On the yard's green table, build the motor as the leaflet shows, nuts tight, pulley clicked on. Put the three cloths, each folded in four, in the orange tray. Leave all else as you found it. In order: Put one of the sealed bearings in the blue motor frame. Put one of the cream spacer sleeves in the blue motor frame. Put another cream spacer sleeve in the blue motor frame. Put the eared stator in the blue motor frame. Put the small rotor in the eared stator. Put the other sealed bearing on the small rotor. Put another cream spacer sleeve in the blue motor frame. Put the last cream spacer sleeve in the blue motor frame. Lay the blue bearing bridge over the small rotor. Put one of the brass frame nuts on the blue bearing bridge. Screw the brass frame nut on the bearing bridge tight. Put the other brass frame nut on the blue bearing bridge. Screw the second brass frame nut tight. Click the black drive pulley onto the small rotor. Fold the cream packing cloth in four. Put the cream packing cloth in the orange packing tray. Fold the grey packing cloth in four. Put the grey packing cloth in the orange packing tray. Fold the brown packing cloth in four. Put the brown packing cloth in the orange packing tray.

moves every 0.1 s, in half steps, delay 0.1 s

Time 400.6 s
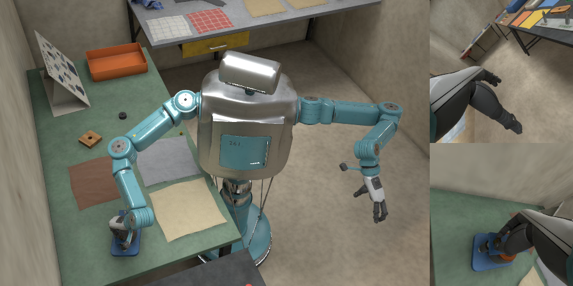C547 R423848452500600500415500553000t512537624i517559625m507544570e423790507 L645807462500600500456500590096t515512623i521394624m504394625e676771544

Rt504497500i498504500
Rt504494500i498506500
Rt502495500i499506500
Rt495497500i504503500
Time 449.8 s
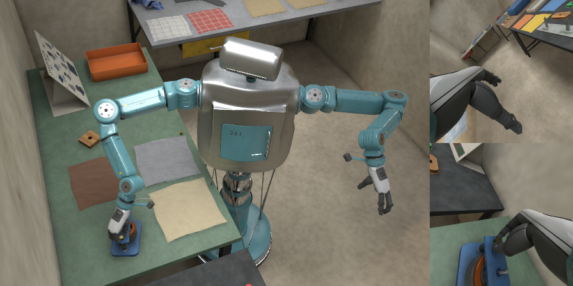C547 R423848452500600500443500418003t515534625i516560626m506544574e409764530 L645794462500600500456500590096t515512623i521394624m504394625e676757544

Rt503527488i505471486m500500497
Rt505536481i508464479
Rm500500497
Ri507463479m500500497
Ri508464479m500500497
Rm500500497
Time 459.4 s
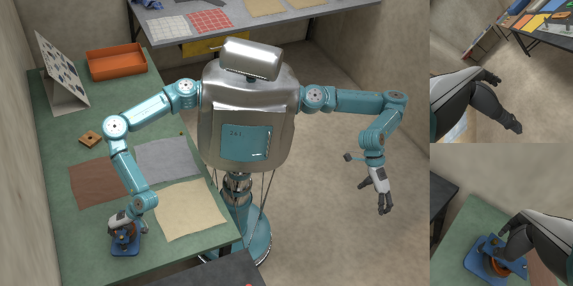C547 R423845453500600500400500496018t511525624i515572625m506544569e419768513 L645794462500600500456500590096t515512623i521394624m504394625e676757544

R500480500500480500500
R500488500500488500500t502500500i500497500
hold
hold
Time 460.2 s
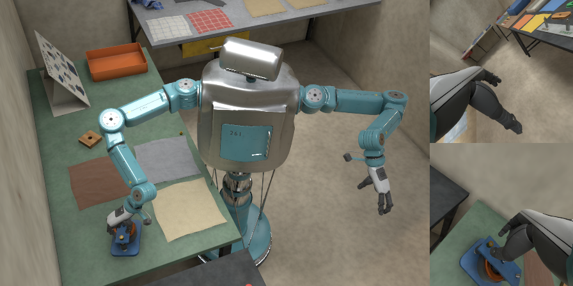C547 R423839453500600500402500478019t515523624i515570625m507544574e415763518 L645794462500600500456500590096t515512623i521394624m504394625e676757544

R519468509500482500500
R536474518500478500500
R551486524500474500500
R560498530500470500500
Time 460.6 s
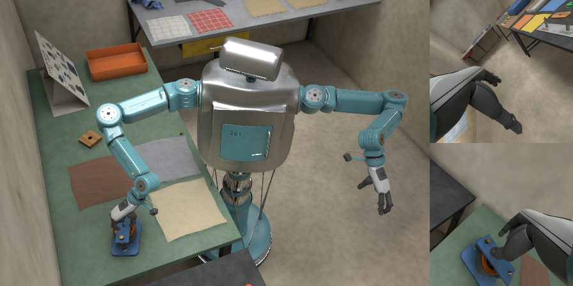C547 R429834455500600499406500466019t515523624i515570625m507544574e413762521 L645794462500600500456500590096t515512623i521394624m504394625e676757544

R564508532500470500500
R564510532500470500500
R564510530500470500500e500500498
R566510531502470498500
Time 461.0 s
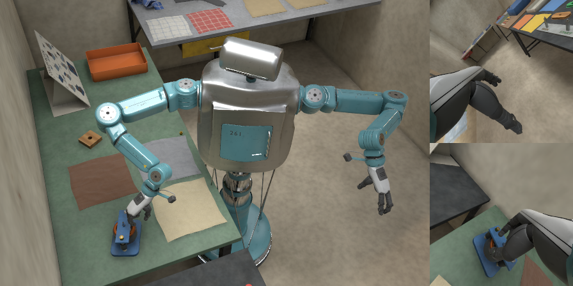C547 R442835462500600499416499445019t515523624i515570625m507544574e412763523 L645794462500600500456500590096t515512623i521394624m504394625e676757544

R566510531502470498500
R564512532500468500500
R564512532500468500500
R564510530500470500500
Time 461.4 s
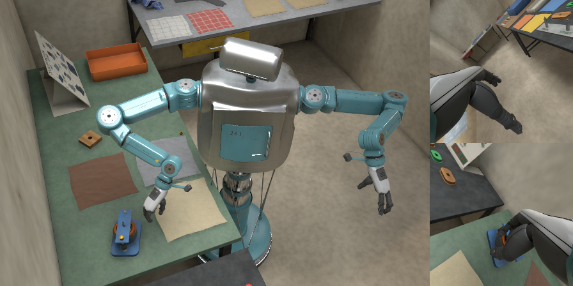C547 R458837470500600499433500426019t515523624i515570625m507544574e413764521 L645794462500600500456500590096t515512623i521394624m504394625e676757544

R564512530500470500500e514506476
R566514531500470498500
R564516528500470498500
R563522526502468500500
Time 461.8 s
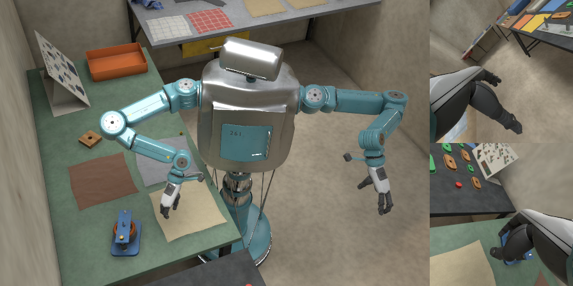C547 R472840476500600499451500413019t515523624i515570625m507544574e417767515 L645794462500600500456500590096t515512623i521394624m504394625e676757544

R564526520500468500500
R564530518500470500500e528522462
R562534518500470500500e535522461
R559538513500470500500e534524465
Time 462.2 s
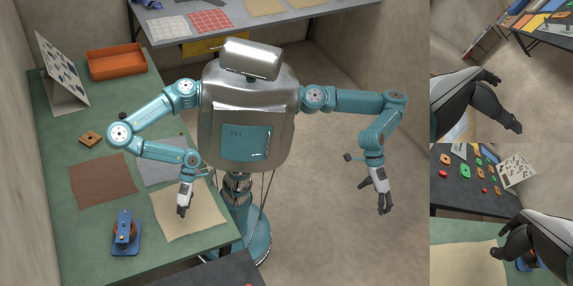C547 R485846481500600499473499404019t515523624i515570625m507544574e424772507 L645794462500600500456500590096t515512623i521394624m504394625e676757544

R559540513500470498500e535528469
R559540513500470498500
R553536510500472500500
R545530509500476500500
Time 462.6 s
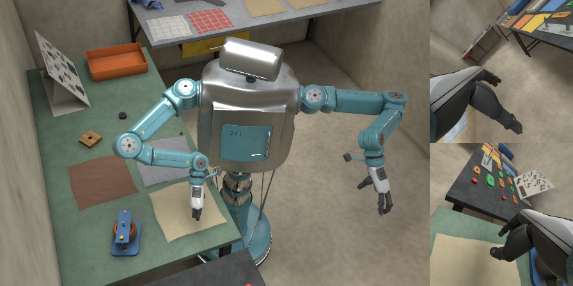C547 R497855483500600500494500400019t515523624i515570625m507544574e431778501 L645794462500600500456500590096t515512623i521394624m504394625e676757544

R537524508500480500500
R531522507500484500500
R523516506500488500500
R518510503500490500500e514502490
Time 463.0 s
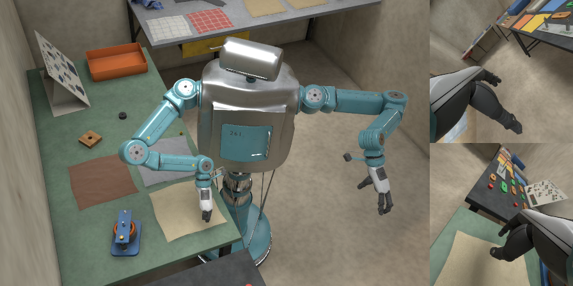C547 R504859485500600500506500400019t515523624i515570625m507544574e435781499 L645794462500600500456500590096t515512623i521394624m504394625e676757544

R508504501e507496493
R502502500
hold
hold
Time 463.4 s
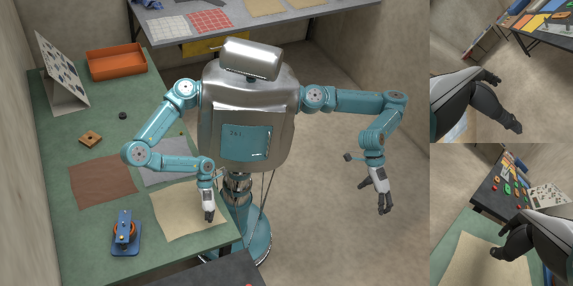C547 R505860485500600500509500400019t515523624i515570625m507544574e437782497 L645794462500600500456500590096t515512623i521394624m504394625e676757544

hold
B500500497
B500500491
B500500485
B500500479
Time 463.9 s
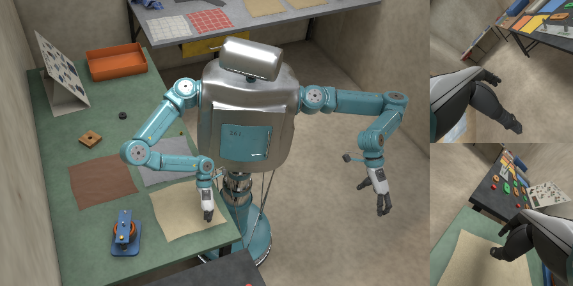C547 R503860486500600500506500400019t515523624i515570625m507544574e436782500 L643794459500600500458500591096t515512623i521394624m504394625e675757541

B500500474
B500500468
B500500462
B500500457
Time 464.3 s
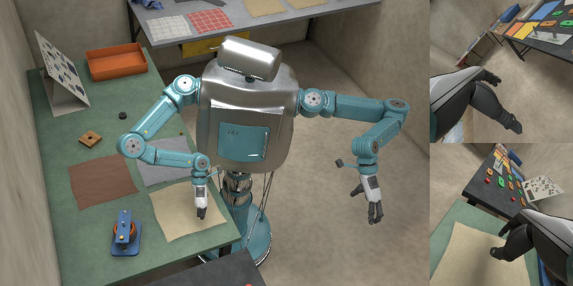C547 R496860490500600500497500400019t515523624i515570625m507544574e430782511 L632794450500600500467500594096t515512623i521394624m504394625e672757528

B500500452
B500500447
B500500442
B500500438
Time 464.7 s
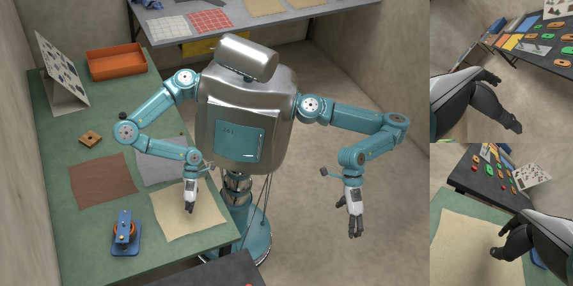C547 R484860498500600500480500402019t515523624i515570625m507544574e422782529 L612794437500600500483500599096t515512623i521394624m504394625e665757507

B500500434
B500500431
B500500428
B500500425
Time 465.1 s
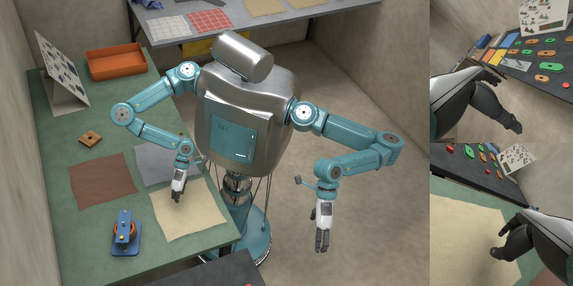C547 R473860510500600500463500407019t515523624i515570625m507544574e418782548 L587794426500600500501500600096t515512623i521394624m504394625e654757488

B500500422
B500500420
B500500418
B500500417
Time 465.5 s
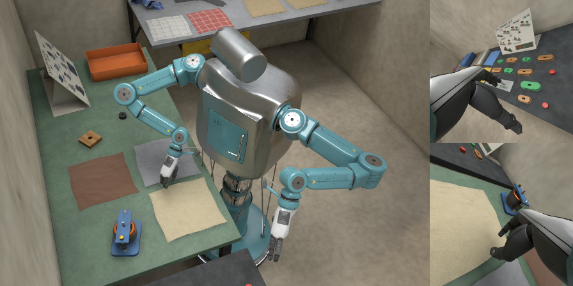C547 R460860531500600500439500421019t515523624i515570625m507544574e419782586 L547794418500600500529500596096t515512623i521394624m504394625e625757458

B500500417
B500500417
B500500417
B500500418
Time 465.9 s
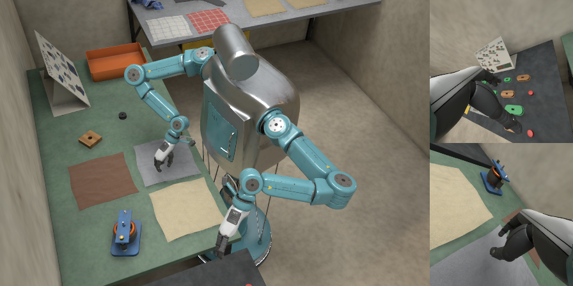C547 R454860553500600500420500439019t515523624i515570625m507544574e428782617 L509794422500600500552500585096t515512623i521394624m504394625e595757440

B500500419
B500500420
B500500422
B500500425
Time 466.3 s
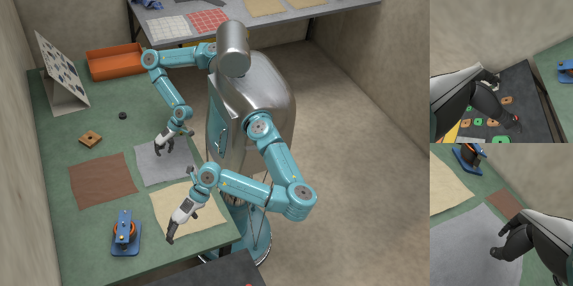C547 R454860575500600500408500461019t515523624i515570625m507544574e445782643 L475794434500600500572500570096t515512623i521394624m504394625e562757430

B500500428
B500500431
B500500434
B500500438
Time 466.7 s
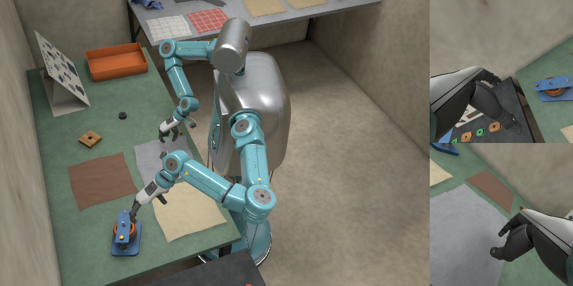C547 R458860593500600500402500482019t515523624i515570625m507544574e464782662 L448794451500600500585500552096t515512623i521394624m504394625e533757429

B500500442
B500500447
B500500451
B500500456
